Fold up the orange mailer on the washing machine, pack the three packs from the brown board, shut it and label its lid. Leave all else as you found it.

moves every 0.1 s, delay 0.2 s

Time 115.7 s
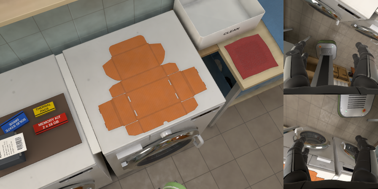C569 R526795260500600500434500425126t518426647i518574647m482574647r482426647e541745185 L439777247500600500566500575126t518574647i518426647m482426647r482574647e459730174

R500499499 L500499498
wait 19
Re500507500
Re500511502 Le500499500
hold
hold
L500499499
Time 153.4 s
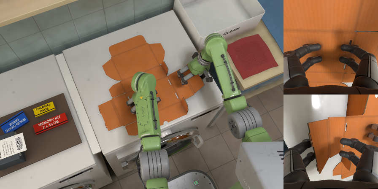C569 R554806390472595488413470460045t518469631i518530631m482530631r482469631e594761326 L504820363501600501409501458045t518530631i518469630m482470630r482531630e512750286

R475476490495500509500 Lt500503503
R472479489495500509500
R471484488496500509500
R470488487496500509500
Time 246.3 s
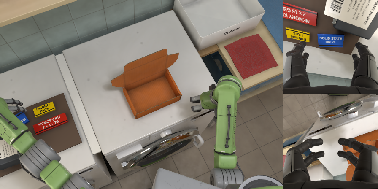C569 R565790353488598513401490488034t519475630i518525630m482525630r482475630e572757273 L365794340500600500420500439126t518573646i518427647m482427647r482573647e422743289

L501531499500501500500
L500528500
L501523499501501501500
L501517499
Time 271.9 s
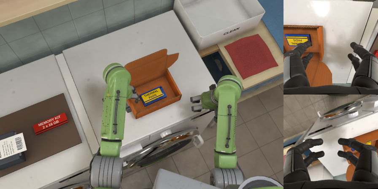C569 R565790353488598513401489488034t519475630i518525630m482525630r482475630e572757273 L479791354500600501409501458103t518560647i518441647m482441647r482560647e475743278

L456500485499485501500
L459501490499478501500
L462501493500474501500
L463501495500473501500
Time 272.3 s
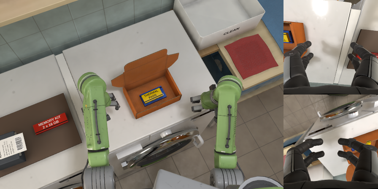C569 R565790353488598513401489488034t519475630i518525630m482525630r482475630e572757273 L459790346501600500415501448103t518560647i518441647m482441647r482560647e469747272

L463501495500472500500
L462501495500471500500
L462500495500471501500
L463500495500472501500
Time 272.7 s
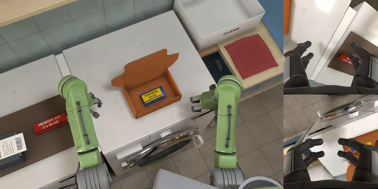C569 R565790353488598513401489488034t519475630i518525630m482525630r482475630e572757273 L443791344501600500441500420103t518560647i518441647m482441647r482560647e465746272

L463500495500472501500
L463501496500472501500
L463501496500472501500
L463501495500472500500
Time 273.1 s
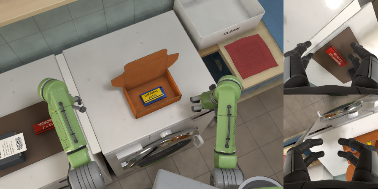C569 R565790353488598513401490488034t519475630i518525630m482525630r482475630e572757273 L428792342501600500478500402103t518560647i518441647m482441647r482560647e460744273

L464500495500472500500
L466500495500474501500
L473500496501479501500
L482500497501485501500
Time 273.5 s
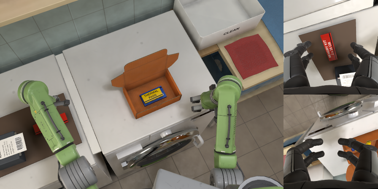C569 R565790353488598513401490488034t519475630i518525630m482525630r482475630e572757273 L412792340501600499519499402103t518560647i518441647m482441647r482560647e453741276

L491499498
L498499499500498501500
hold
hold
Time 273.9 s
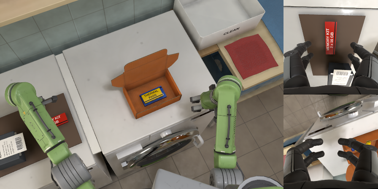C569 R565790353488598513401490488034t519475630i518525630m482525630r482475630e572757273 L403793339501600500541500409103t518560647i518441647m482441647r482560647e448740278

hold
hold
L501499499
L502498499
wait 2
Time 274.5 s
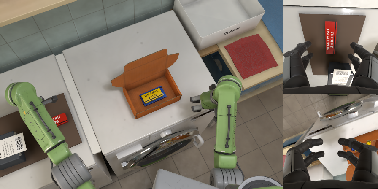C569 R565790353488598513401490488034t519475630i518525630m482525630r482475630e572757273 L403793339500600500541500409103t518560647i518441647m482441647r482560647e449740278

hold
L501506499t500492500i500505500m500505500r500495500
L501513499t500487500i500511500m500511500r500489500
L501522499t500487500i500511500m500512500r500488500
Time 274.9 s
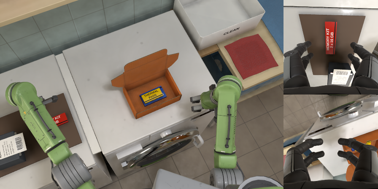C569 R565790353488598513401490488034t519475630i518525630m482525630r482475630e572757273 L403793339500600500541500409103t518560647i518441647m482441647r482560647e449740278

L501528499i500511500m500512500r500488500
L501530500i500511500m500510500r500489500
L501529500t500498500i500505500m500505500r500495500
L501524499t500496500i500505500m500504500r500495500
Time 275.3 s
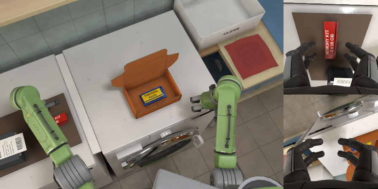C569 R565790353488598513401490488034t519475630i518525630m482525630r482475630e572757273 L404803339500600500541500409077t518546647i518453647m482454647r482547647e449744277

L501518499t500503500i500503500m500503500r500497500
L500512499t500499500i500510499m500510499r500490499
L500507499t500497500i500501500m500501500r500499500
L500502499i500504500m500504500r500496500
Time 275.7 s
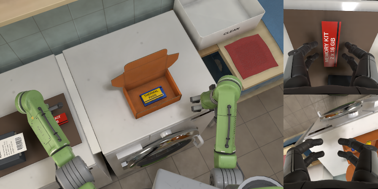C569 R565790353488598513401490488034t519475630i518525630m482525630r482475630e572757273 L404812340500600500541500409070t518545647i518459647m482459647r482541647e449749277

L501500499i500496500m500496500r500504500
Lm500497500r500503500
Lt500499500
Lt500497500i500503500m500503500r500497500
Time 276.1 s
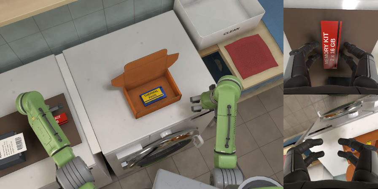C569 R565790353488598513401490488034t519475630i518525630m482525630r482475630e572757273 L404814339500600500541500409063t518541647i518462647m482462646r482538646e449750277

Lt500495500i500505500m500505500r500495500
Lt500495500
Lt500495500i500505500m500505500r500495500
Lt500495500i500505500m500505500r500495500
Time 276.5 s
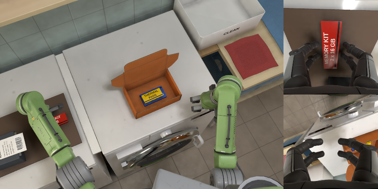C569 R565790353488598513401490488034t519475630i518525630m482525630r482475630e572757273 L404814339500600500541500409059t518538647i518463646m482463646r482537646e449750277

Lt500495500i500505500m500505500r500495500
Lt500495500i500505500m500505500r500495500
Lt500495500i500505500m500505500r500495500
Lt500495500i500505500m500505500r500495500
